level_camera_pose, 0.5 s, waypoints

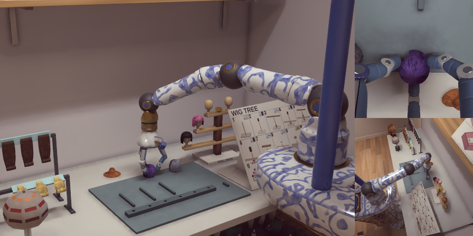R -96 704 1599, 0 100 -1, -99 0 -11, 42, tips 0 -29 147, 26 15 146, -24 14 147. Base. Camera 747, 0 30 95, 100 -1 0
R476676650500600499401500489042t500500500i500500500m500500500 B500500500

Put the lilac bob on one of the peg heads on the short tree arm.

R476667650500600499401500489026t500505498i494497499m506496498
